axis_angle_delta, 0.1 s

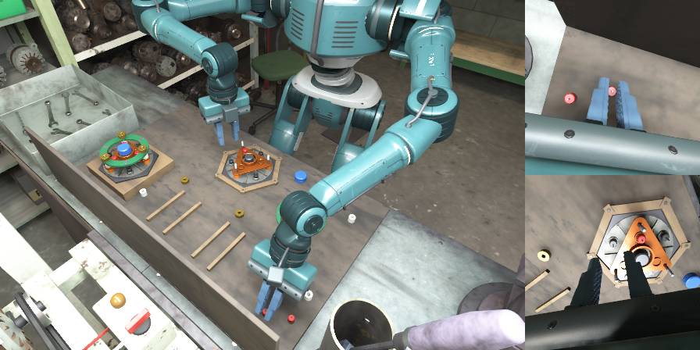R 410 -105 114, -1 1 -100, -85 52 1, 29. L 712 186 35, 50 -4 -86, -8 -100 0, 11. Base. Camera 932 313 650, -60 -36 -71, -52 86 0

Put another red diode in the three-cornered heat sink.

right position: 4.6 -2.8 -0.4; rotation: -0.09 -0.02 1.00 5.5
left position: 0.0 0.0 0.0; rotation: 0.57 -0.81 -0.16 0.1; gripper: 0.0
base: 0.0 0.0 0.0
